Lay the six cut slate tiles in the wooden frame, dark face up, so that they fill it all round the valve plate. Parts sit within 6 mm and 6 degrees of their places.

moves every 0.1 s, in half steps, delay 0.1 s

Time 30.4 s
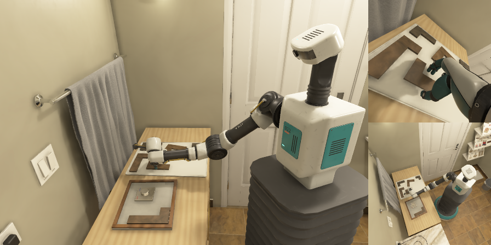C527 R446708536497600501512499599057t515510625i524583626m507583626r490540566l479539560e525658495

R504514498
R504508498
R504502500
hold
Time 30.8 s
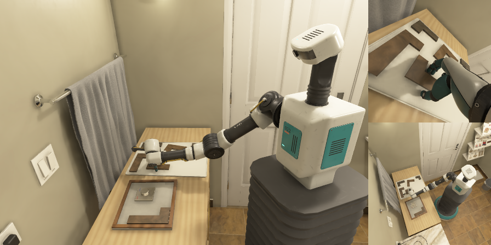C527 R447712536500600500512500599057t515510625i524583626m507583626r490540566l479539560e523656493

R502498498m500501500
hold
Rt500506500i500494500m500494500
R502498500t500512500i500488500m500488500
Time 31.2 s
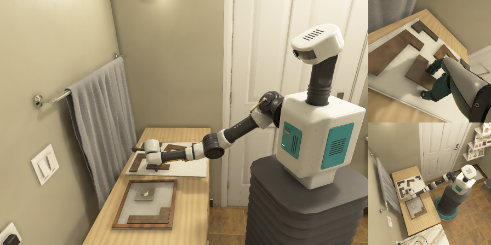C527 R447712536500600500512500599058t515510625i524583626m506583625r490540566l479539560e523656493

R502500500i500488500m500488500
Rt500511500i500488500m500488500
Rt501504500i500498500m500499500
Rt501514497i499493498m500494498r500500499l500501499
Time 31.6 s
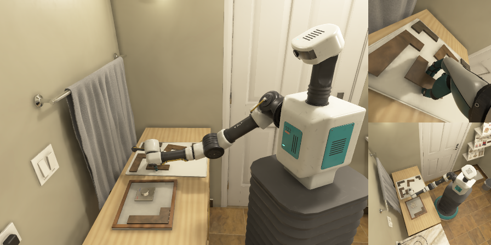C527 R446711537500600500512500599040t515517625i524572626m506572626r490540566l479539560e523655493

Rt503529492i498487496m499488495r500500497l500500497
Rt504539487i497481494m499482493l501500497
Rr500500497l501500497
R506498498t504539487i498478494m500480493r500500497l501501497
R506486498t504538486r500500497
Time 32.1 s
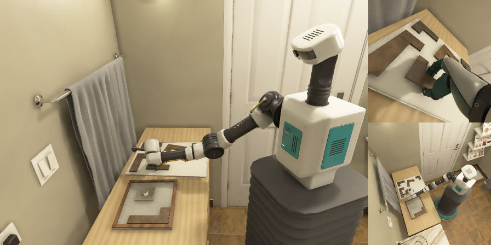C527 R446712536500600500512500599037t514519624i524572625m506572625r490540563l479539557e523655493

R506470498500498500500r500500497l500500498
R506448490500492502500t504539486r500500497l500500498
R509436480500482500500
R516440459500466500500
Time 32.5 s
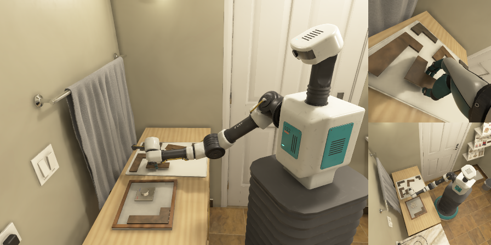C527 R447707536500600500509500600037t514519624i525571626m507572625r491540559l479540553e525657495

R521454443500450500500t505539486r499501499l500501499
R527474429498440500500
R526488425498434500500
R526496423498432500500t506539486r500501499l500501499
